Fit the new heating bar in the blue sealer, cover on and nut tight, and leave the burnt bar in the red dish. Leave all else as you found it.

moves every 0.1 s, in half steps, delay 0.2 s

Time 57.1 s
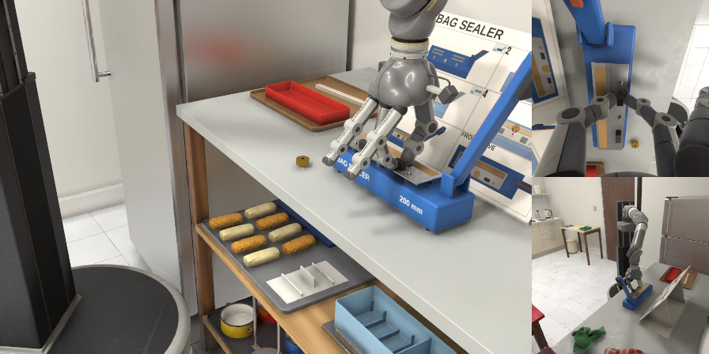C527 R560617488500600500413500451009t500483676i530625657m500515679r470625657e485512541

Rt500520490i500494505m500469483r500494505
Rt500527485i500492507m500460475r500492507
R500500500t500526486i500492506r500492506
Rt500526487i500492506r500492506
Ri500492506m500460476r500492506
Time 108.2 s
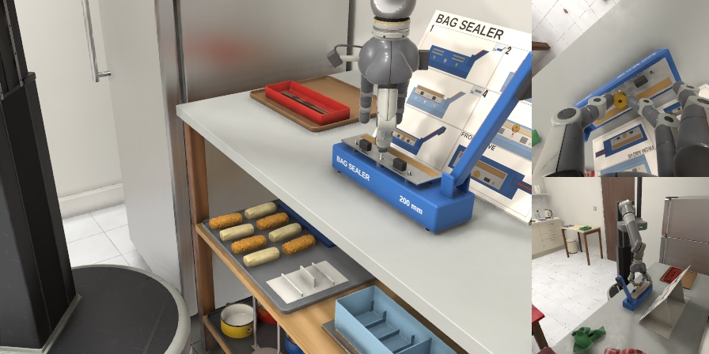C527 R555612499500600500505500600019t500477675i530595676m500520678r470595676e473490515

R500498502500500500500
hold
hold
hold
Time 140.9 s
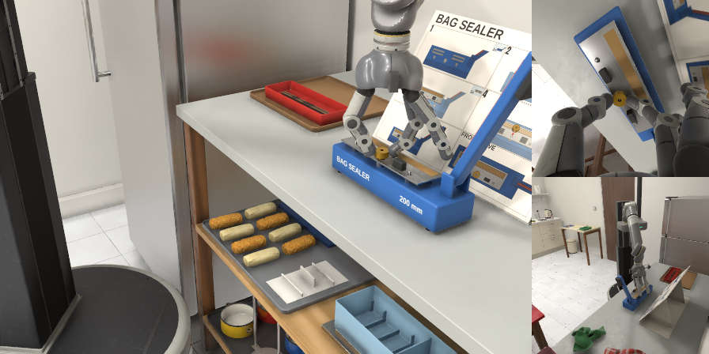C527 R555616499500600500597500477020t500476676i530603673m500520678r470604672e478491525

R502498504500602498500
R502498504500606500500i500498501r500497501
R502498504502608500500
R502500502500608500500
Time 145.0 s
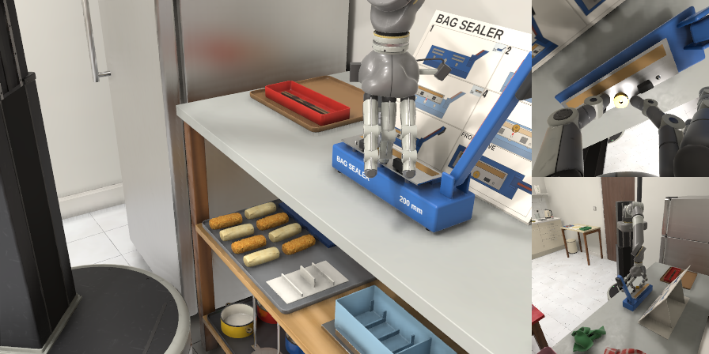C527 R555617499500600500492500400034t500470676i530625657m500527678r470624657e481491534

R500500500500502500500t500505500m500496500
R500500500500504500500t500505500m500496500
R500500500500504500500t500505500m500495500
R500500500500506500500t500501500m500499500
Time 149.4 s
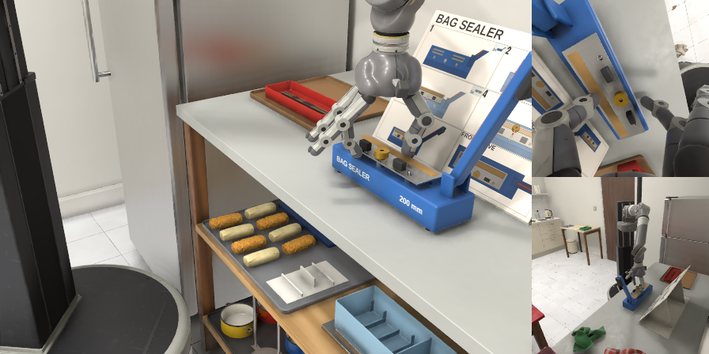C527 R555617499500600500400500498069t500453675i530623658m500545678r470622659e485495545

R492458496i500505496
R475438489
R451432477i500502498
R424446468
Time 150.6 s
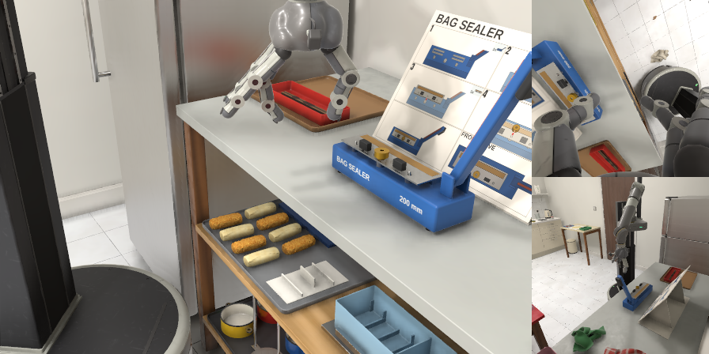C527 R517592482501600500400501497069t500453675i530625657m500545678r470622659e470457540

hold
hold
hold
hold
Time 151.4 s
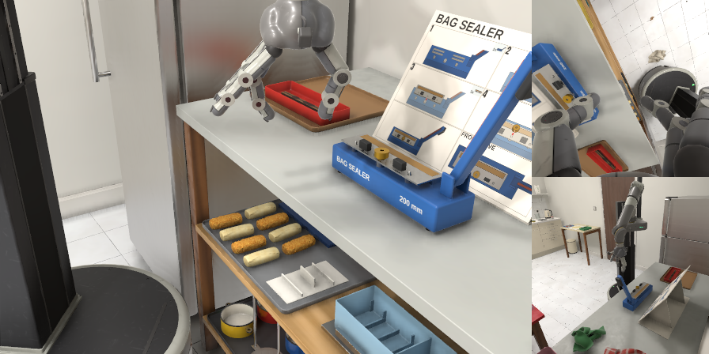C527 R515592482500600500400500497069t500453675i530625657m500545678r470622659e470457539

hold
hold
hold
hold
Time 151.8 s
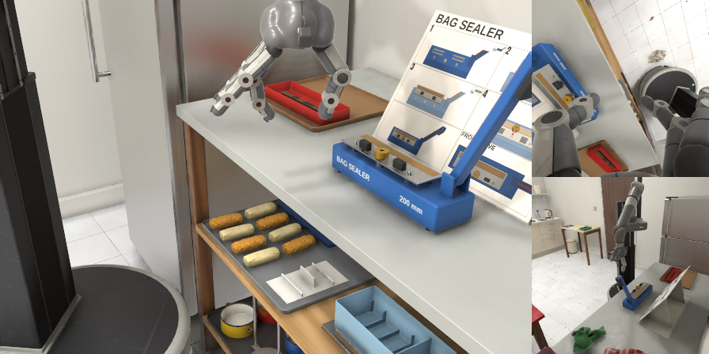C527 R515592482500600500400500497069t500453675i530625657m500545678r470622659e470457539

done
